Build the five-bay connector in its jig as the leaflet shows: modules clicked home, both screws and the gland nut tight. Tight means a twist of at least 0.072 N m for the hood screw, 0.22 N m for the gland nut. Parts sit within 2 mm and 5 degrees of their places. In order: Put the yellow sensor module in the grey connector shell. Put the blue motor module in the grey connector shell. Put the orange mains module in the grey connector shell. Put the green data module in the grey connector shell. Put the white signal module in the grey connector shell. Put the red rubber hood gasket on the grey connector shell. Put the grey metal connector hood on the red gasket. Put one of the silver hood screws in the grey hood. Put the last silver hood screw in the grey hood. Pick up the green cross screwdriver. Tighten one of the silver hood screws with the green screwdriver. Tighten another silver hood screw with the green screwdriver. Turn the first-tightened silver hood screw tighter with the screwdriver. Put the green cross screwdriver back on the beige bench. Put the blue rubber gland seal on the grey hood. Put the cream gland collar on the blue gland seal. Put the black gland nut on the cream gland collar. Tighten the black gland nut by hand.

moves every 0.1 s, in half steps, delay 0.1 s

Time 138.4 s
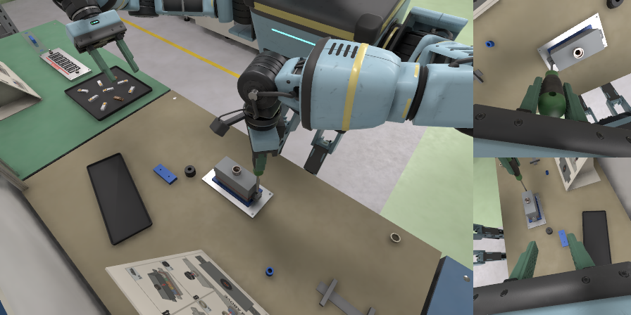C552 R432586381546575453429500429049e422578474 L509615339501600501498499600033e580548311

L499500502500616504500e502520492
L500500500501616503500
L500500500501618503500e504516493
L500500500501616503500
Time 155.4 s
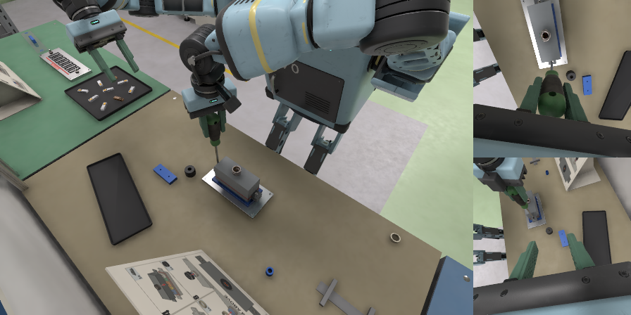C552 R432586381546575453429500429049e422578474 L482615362500600500409500458033e550533337

L498502499500550500500
L498502499500600500500e496528479
L498502499502616501500
L498502499502618501500e497532477
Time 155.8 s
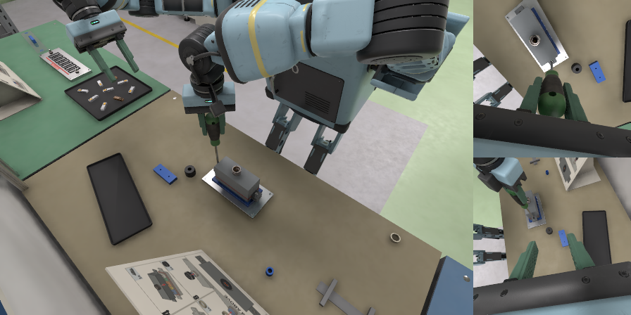C552 R432586381546575453429500429049e422578474 L482615362500600500400500503033e550536335

L496502500502620501500
L496502500500618500500e497532482
L497502501501618503500
L497502501501618503500e500526484
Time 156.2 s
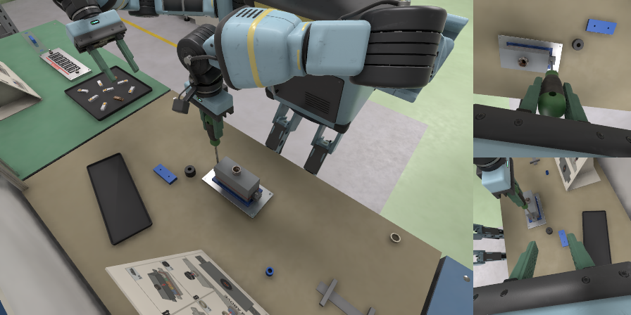C552 R432586381546575453429500429049e422578474 L482615362501600500438501579033e550543330

L497502501501620503500
L497502501502618501500e498526487
L497502501502616501500
L499502502501618503500e499522490
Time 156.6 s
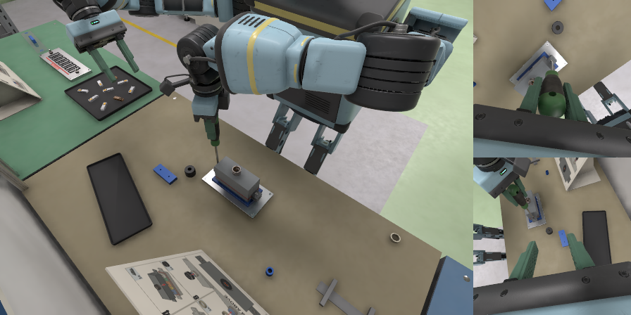C552 R432586381546575453429500429049e422578474 L482615362501600500522500598033e549549328

L499502502502618504500
L499502502503618502500e502522489
L499502502502618501500
L499502502502618501500
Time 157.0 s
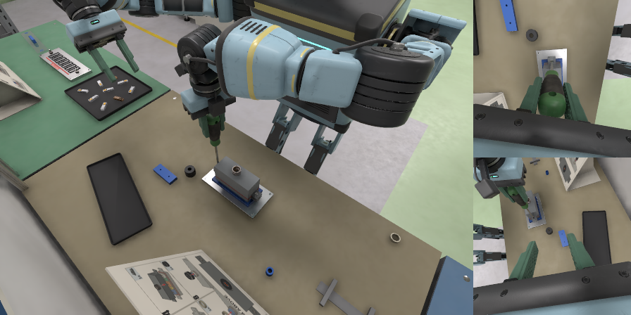C552 R432586380546575453429499429049e422578474 L482615362501600500589499545033e549553326

L502502501503618502500e503518490
L503502499503618502500
L501502498503616502500
L501502498502616501500e502520492
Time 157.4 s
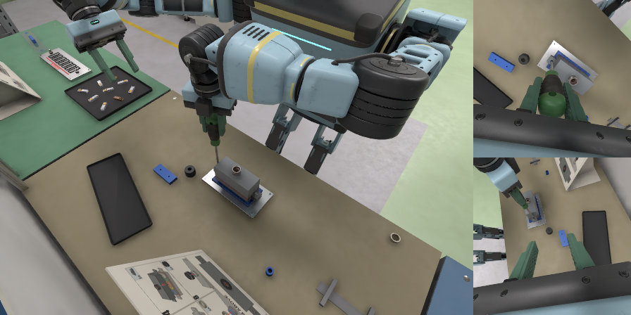C552 R432586381546575453429500429049e422578474 L482615363501600499591499459033e549558324

L501502498502616501500
L501500498502608501500e500512496
L500496500
L499490502500498500500
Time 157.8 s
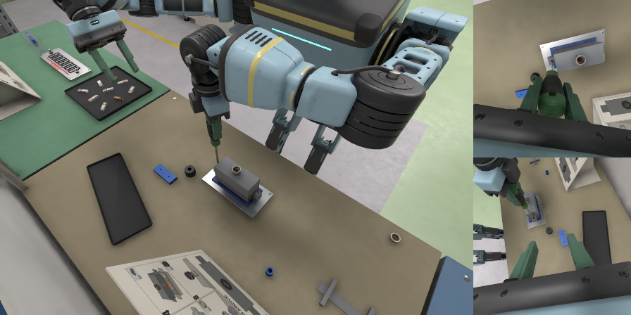C552 R432586381546575453429500429049e422578474 L483615362500600500535500406033e549561323

L499490502500444500500
L499496502500404500500e500486504
L499500502500388500500
L497500501500386500500e498480508
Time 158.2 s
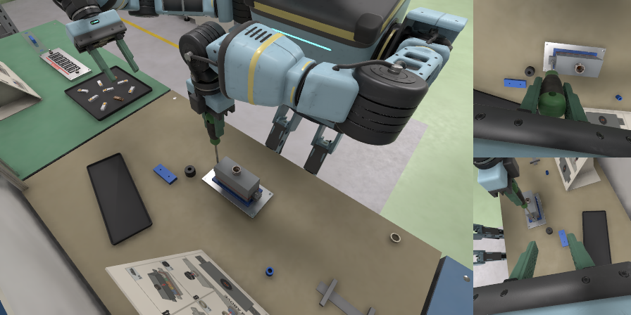C552 R432586381546575453429499429049e422578474 L482614363500600500575500434033e549560323

L497502501498386499500
L497498501500386500500e500478507
L500500500500386500500
L498498499500386500500
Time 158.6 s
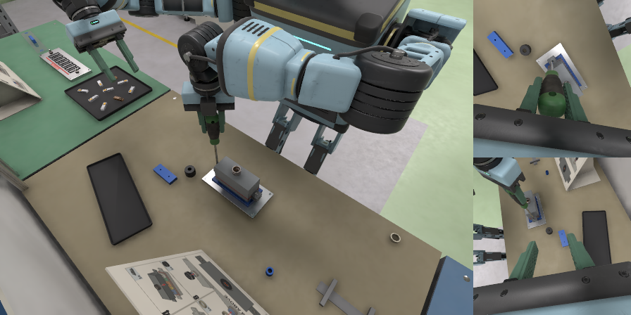C552 R432586381546575453429500429049e422578474 L482614363500600500599500514033e549555325

L498500499500386500500e499478509
L498500499500386500500
L500498500498386499500
L500500500498384499500e499478509
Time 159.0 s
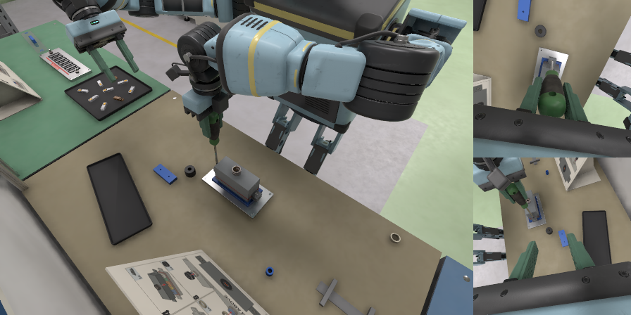C552 R432586381546575453429500429049e422578474 L481614362500600500554500584033e549551326

L499500497500386500500e503472511
L499500497500386500500
L501500498500386500500e503470515
L501502498500386500500
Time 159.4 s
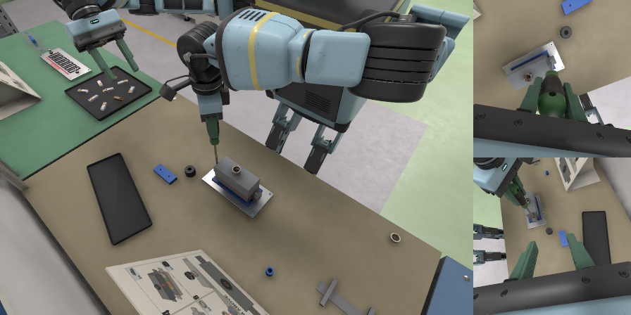C552 R432586380546575453429499429049e422577474 L481614362500600500471500596033e550546328

L501496498500386500500
L501494498497386501500e502466520
L503502499498386499500
L502500501499386502500
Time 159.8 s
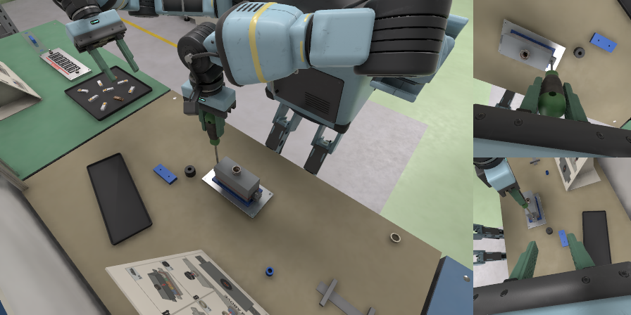C552 R432585380546575453429499429049e422578474 L482614361500600500408500540033e550540332

L502502501500386500500e499470525
L503500499500392500500
L500504500500432500500
L502510501500476500500
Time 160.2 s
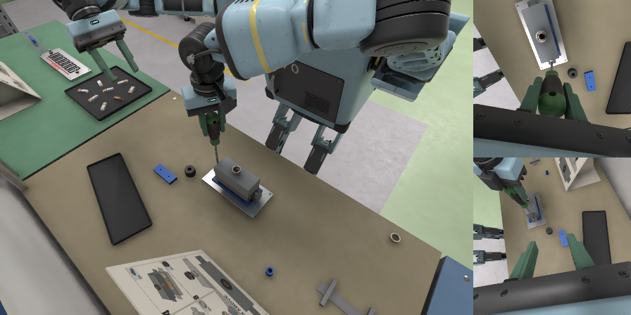C552 R432586381546575453429500429049e422578474 L482614362500600500407500462033e551533337

hold
hold
L498502499500550500500
L498502499500598500500e499526478
